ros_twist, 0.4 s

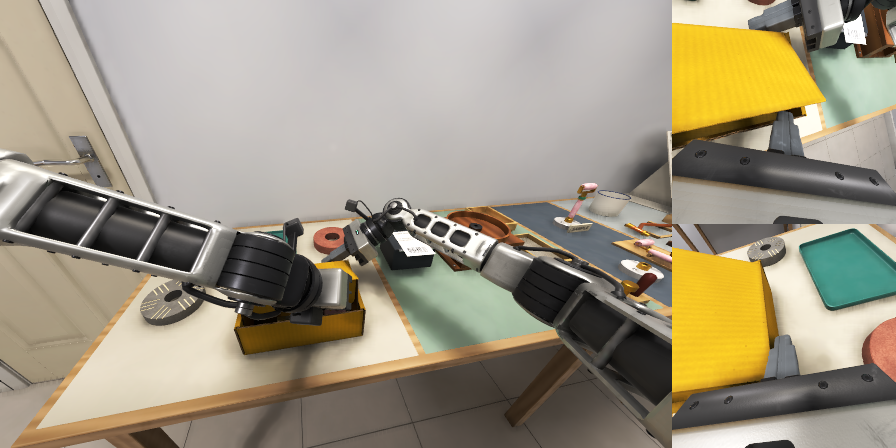R 562 -67 67, 3 81 -59, 100 -3 0, 0. L 401 -59 115, 43 -44 -79, -41 -88 26, 0. Base. Camera 129 -15 430, 85 -15 -50, -17 -99 0

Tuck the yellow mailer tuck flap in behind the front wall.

right_twist: {linear: {x: 0.000, y: 0.000, z: 0.000}, angular: {x: 0.00, y: 0.00, z: 0.00}}
right_gripper: {position: 0.004}
left_twist: {linear: {x: -0.009, y: 0.000, z: -0.015}, angular: {x: 0.00, y: 0.00, z: 0.00}}
left_gripper: {position: 0.000}
cmd_vel: {linear: {x: 0.000, y: 0.000}, angular: {z: 0.000}}
